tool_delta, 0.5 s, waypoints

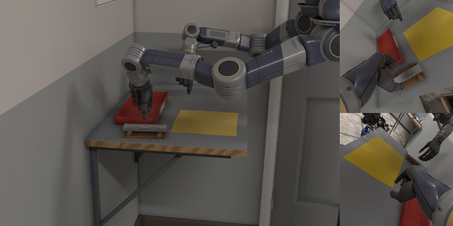R 79 486 1698, 0 100 0, -17 0 -98, 14, tips 15 26 124, 15 67 125, 6 44 75, -10 40 66, -22 39 60. L -80 481 1406, 0 100 0, -8 0 -100, 58, tips 15 -11 125, 21 -83 126, 4 -83 125, -12 -84 122, -27 -86 109. Base. Camera 1417, 0 33 95, 100 0 0

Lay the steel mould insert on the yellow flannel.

R500500500500500500501t500500500i500500500m500500500r500500500l500500500 L500499549500500499501t500500500i500500500m500500500r500501500 B500500500
